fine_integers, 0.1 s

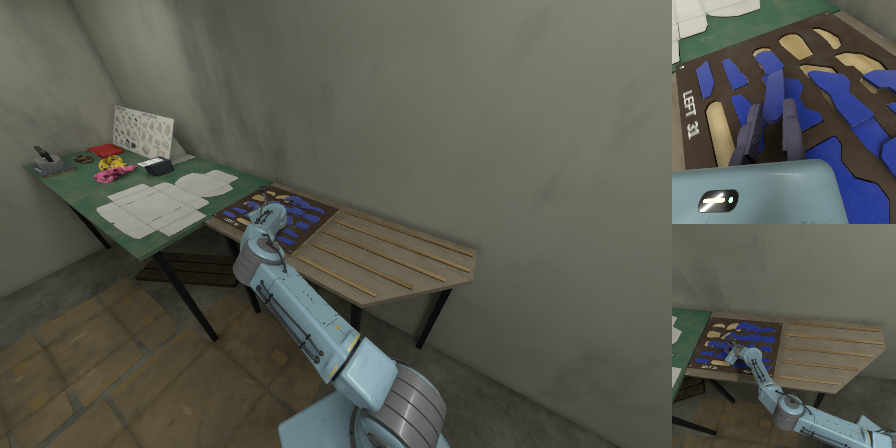R 909 72 62, 94 10 -33, 15 -98 15, 23. Head -26 38. Camera 18 147 620, 71 -35 -62, -44 -90 0
90923,7180,6156,25131,3303,18064,2310,-4555,6634

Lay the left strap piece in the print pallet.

91100,7314,6155,25125,3305,18070,1722,-4551,6635
